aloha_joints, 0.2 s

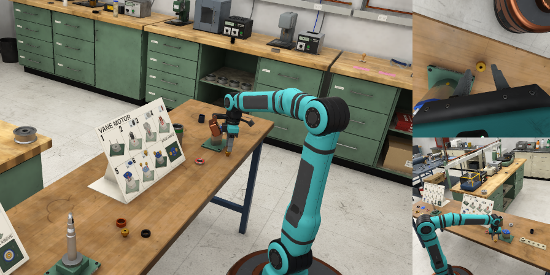R joints 51 -5 116 0 68 -67, 388 -407 52, 0 0 -100, -27 96 0, 44. Camera 267 1308 924, 12 -89 -44, -98 -18 11
[0.895, -0.087, 2.033, 0.003, 1.195, -1.165, 0.40]

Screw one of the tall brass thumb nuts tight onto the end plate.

[0.894, -0.077, 2.049, 0.003, 1.170, -1.165, 0.40]
